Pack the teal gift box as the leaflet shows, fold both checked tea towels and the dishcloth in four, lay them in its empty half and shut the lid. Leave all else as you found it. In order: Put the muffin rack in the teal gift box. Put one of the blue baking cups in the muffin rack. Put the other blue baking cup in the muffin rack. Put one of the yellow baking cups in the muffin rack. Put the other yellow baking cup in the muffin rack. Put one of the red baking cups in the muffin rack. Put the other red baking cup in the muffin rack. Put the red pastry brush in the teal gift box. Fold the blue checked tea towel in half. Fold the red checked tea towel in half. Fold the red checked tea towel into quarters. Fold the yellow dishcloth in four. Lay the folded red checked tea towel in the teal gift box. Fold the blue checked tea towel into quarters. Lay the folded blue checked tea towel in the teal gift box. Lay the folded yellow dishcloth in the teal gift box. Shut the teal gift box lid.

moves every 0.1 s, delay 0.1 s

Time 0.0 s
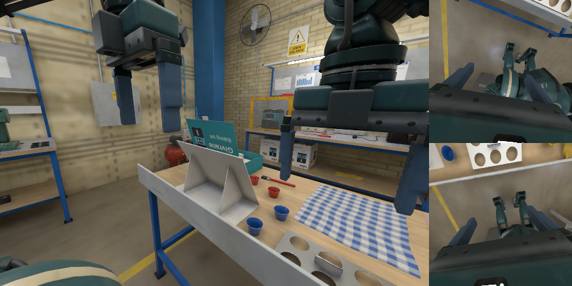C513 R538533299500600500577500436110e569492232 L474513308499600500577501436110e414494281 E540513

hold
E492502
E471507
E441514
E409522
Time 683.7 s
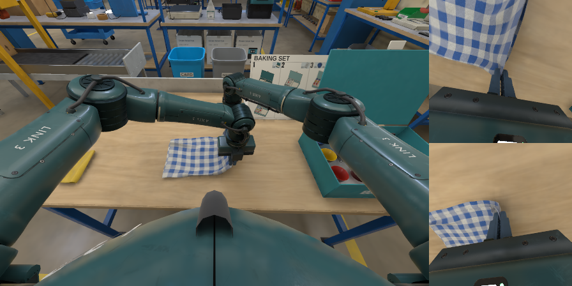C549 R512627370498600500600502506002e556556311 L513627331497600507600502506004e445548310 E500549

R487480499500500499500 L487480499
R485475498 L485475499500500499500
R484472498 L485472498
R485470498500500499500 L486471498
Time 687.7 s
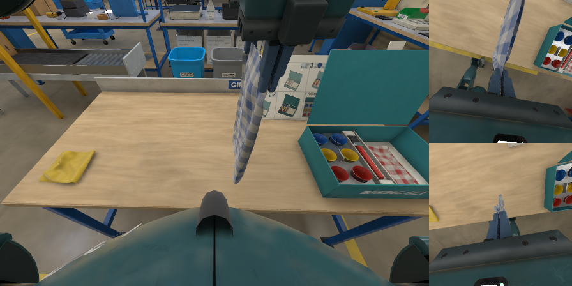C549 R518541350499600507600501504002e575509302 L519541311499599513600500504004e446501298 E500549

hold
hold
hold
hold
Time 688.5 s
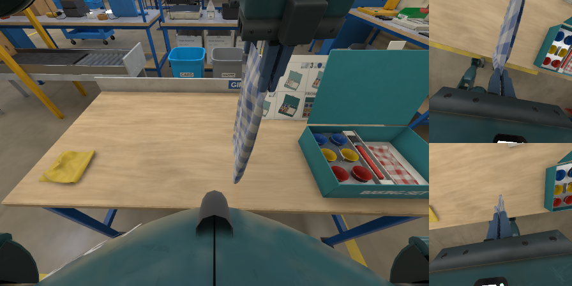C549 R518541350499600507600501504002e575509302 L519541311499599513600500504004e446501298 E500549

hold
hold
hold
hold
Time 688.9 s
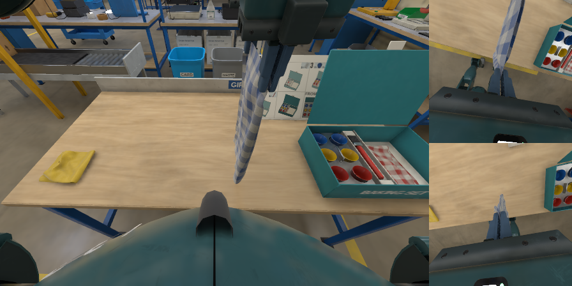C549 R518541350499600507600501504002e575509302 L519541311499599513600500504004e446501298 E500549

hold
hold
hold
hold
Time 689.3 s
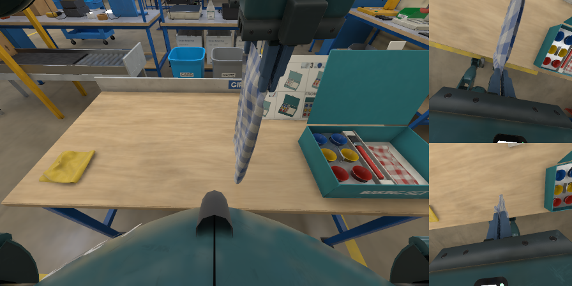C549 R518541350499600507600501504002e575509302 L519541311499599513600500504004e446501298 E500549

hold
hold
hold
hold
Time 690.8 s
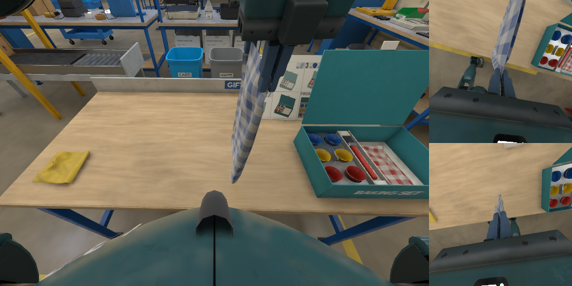C549 R518541350499600507600500504002e575509302 L519541311500599513600500504004e446501298 E500549

L500500500 B501480499
B501478499
B501477500
B502475500
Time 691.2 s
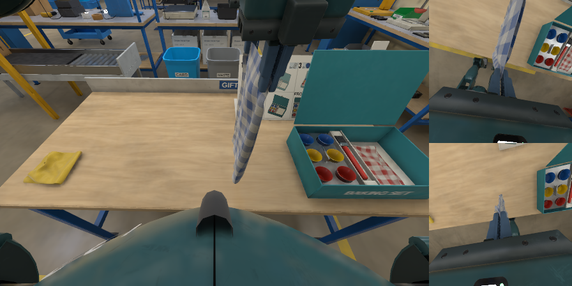C549 R518541350499600507600500504002e575509302 L519541311500599513600500504004e446501298 E500549

B502473499
B502471499
B501470499
B502469499
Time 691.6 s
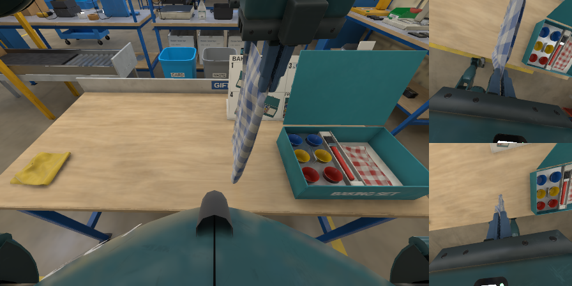C549 R518541350499600507600500504002e575509302 L519541311500599513600500504004e446501298 E500549

B502467499
B502466499
B502465499
B502464499
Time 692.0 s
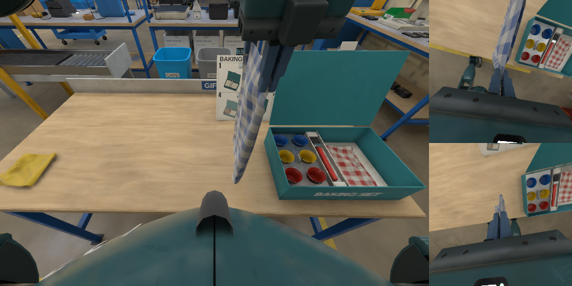C549 R518541350499600507600500504002e575509302 L519541311500599513600500504004e446501298 E500549

B502462499
B502462499
R501500500 B502462499
B502461499
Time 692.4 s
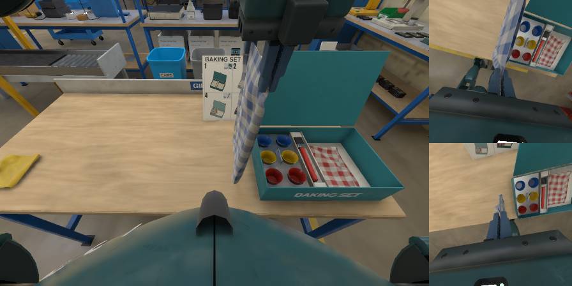C549 R518541350499600507600501504002e577509303 L519541311499599513600500504004e448501299 E500549

B502460499
B503460499
B503460499
B502460499
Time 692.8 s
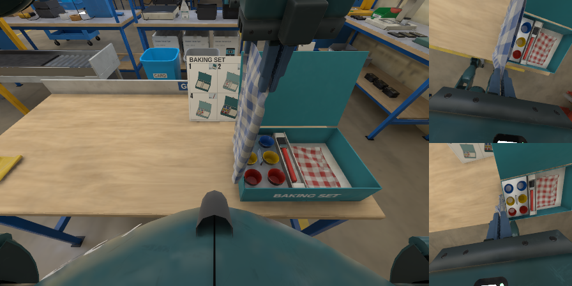C549 R518541350499600507600501504002e575509302 L519541311499599513600500504004e446501299 E500549

B502460499
B502460499
B502460498
B502460498
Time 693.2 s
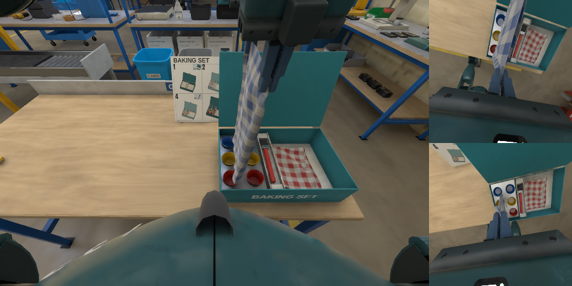C549 R518541350499600507600501504002e577509302 L519541311500599513600500504004e448501299 E500549

B503461499
B503462499
B502463499
B502464499
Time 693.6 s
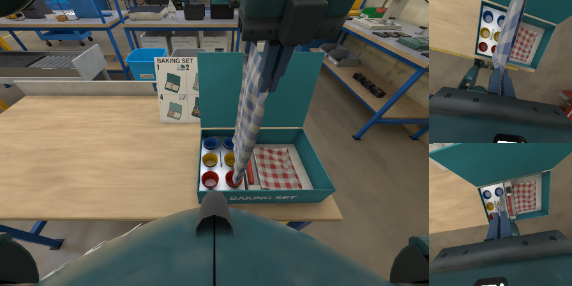C549 R518541350499600507600501504002e575509302 L519541311499599513600500504004e446501298 E500549

B502465499
B502466499
B502467499
B502468499
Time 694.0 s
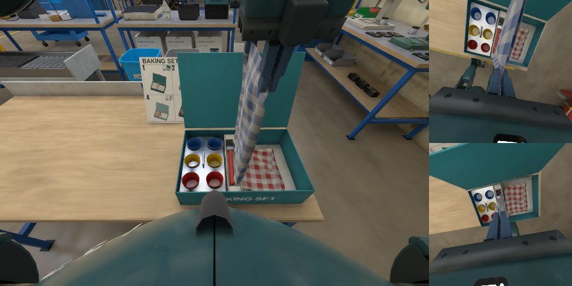C549 R518541350499600507600501504002e577509302 L519541311499599513600500504004e448501299 E500549

B502470499
B501471500
B501473500
B501474499
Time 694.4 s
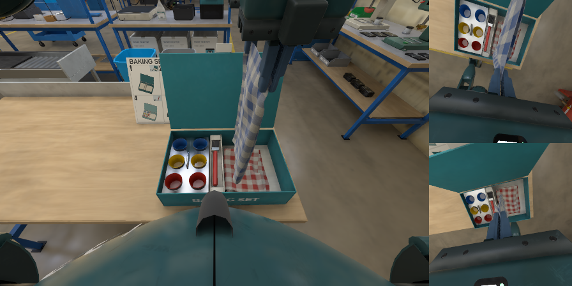C549 R518541350499600507600501504002e575509302 L519541311499599513600500504004e446501298 E500549

B502476499
B502478499
B501480500
B501482500
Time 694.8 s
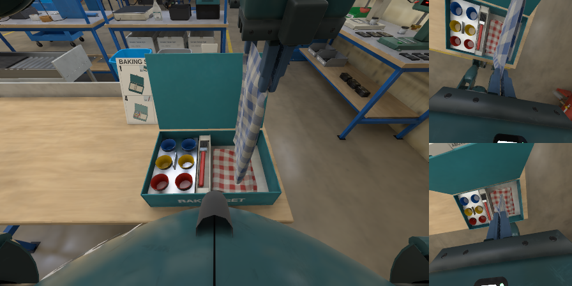C549 R518541350499600507600501504002e575509302 L519541311499599513600500504004e446501298 E500549

B501484500
B501486499
B500488499
B500491500
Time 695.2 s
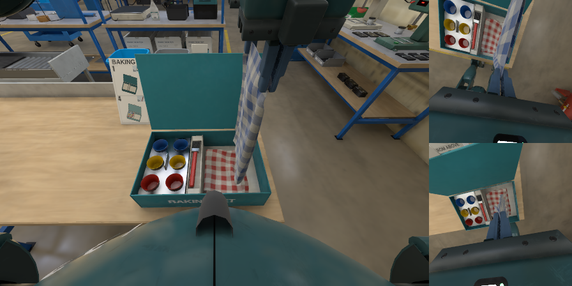C549 R518541350499600507600501504002e575509302 L519541311499599513600500504004e447501298 E500549

B501493500
B501495500
B500497500
hold
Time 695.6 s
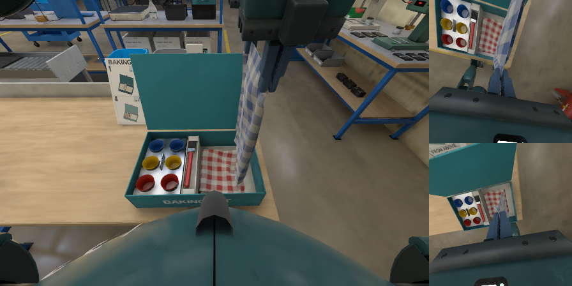C549 R518541350499600507600501504002e575509302 L519541311499599513600500504004e446501298 E500549

hold
hold
hold
hold
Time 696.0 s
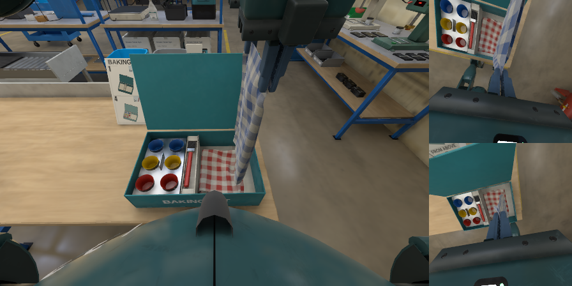C549 R518541350499600507600500504002e575509302 L519541311500599513600500504004e446501298 E500549

hold
hold
hold
hold
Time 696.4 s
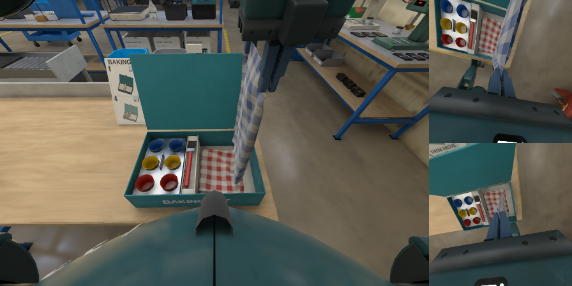C549 R518541350499600507600501504002e575509302 L519541311499599513600500504004e446501298 E500549

hold
hold
hold
hold
hold
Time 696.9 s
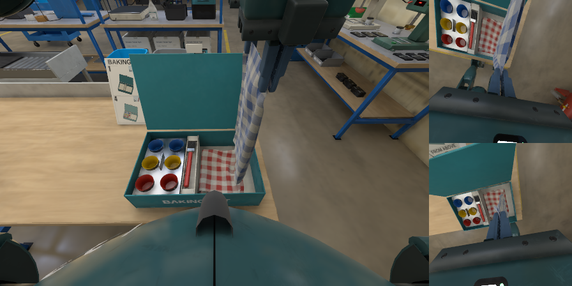C549 R518541350499600507600501504002e575509302 L519541311499599513600500504004e446501298 E500549

hold
hold
R505503500 L505503500
R511507500 L511507500
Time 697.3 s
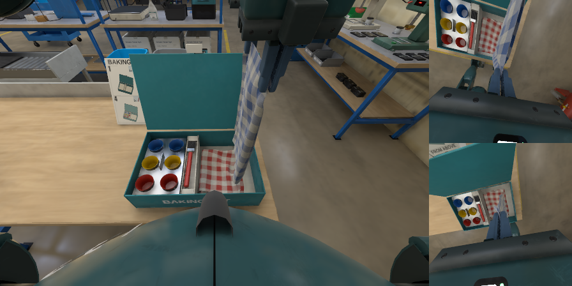C549 R518541350499600507600501504002e575509302 L519541311499599513600500504004e446501298 E500549

R517511501499500500500 L517511500
R519514501 L519514500499500500500
R517517500 L517517500
R514518500499501500500 L514518500499501500500
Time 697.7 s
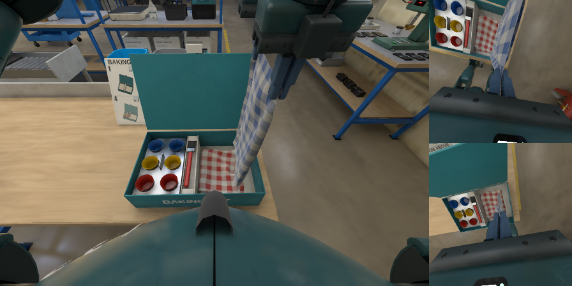C549 R524545351499600506600501504002e581512302 L526545311499599513600500504004e452503299 E500549

R511520501 L511520500
R508522501499500500500 L508522500499500500500
R506525500 L506525500
R505526500499500500500 L505526500499500500500
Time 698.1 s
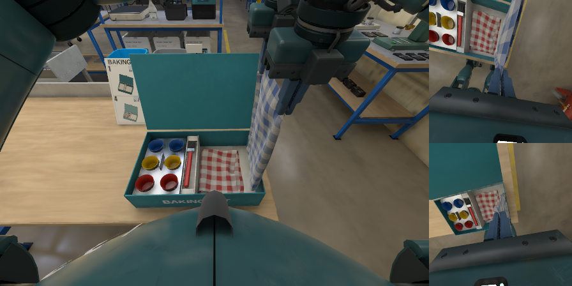C549 R530554351499600505600501503002e586517302 L531554311499599511600501504004e456507300 E500549

R503525501 L503524500
R501521501499500500500 L502521500499500499500
R499516500 L499517499
R497513500499500499500 L496513499499500500500
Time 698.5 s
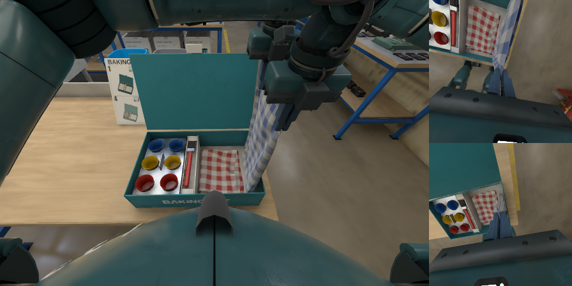C549 R531565351499600503600501503002e589523302 L532565311500600510600500504004e457513303 E500549

R495510500 L495509500
R492507500499500500500 L493507500499500500500
R487504500 L488505500
R483503500 L483503500
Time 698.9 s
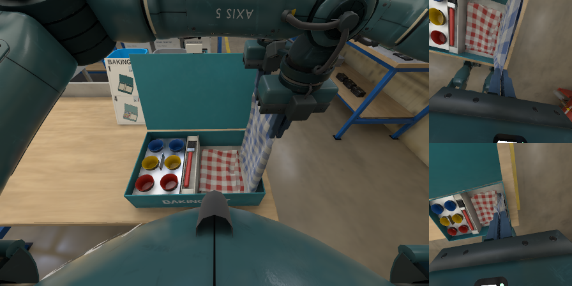C549 R529569351500600502600500504002e587524303 L530569311499600509600500503004e455514304 E500549

R480502500 L480502499
R480503499 L480503499
R481505499 L481505499499500500500
R483507500e487499504 L483507500e483500501
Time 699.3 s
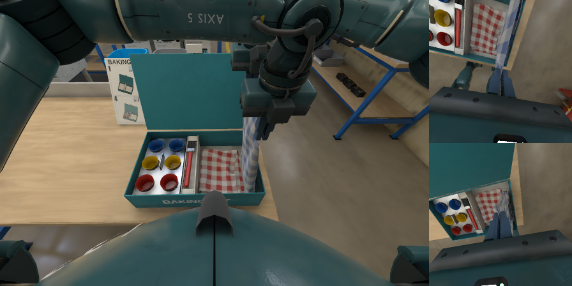C549 R520571350500600502600500504002e580525306 L521571310500600509600500503004e445515306 E500549

R485510500499500500500 L484510500499500500500
R486511500 L486512499499500500500
R489511500 L489511500
R492508500 L493508500499500501500
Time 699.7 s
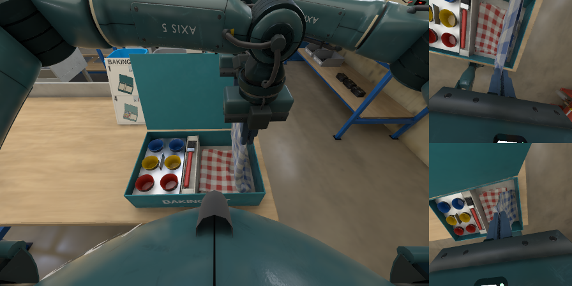C549 R513575350500600501600500504002e575525308 L515575310500600507600500503004e439516306 E500549

R497504500 L497504500
R499501500499500500500
R500500500 L500500500
hold
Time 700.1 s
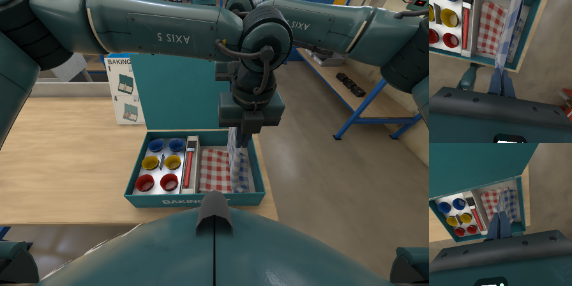C549 R512577350500600500600500504002e574526308 L513577310499600507600501503004e439517306 E500549

hold
hold
L500499500
hold
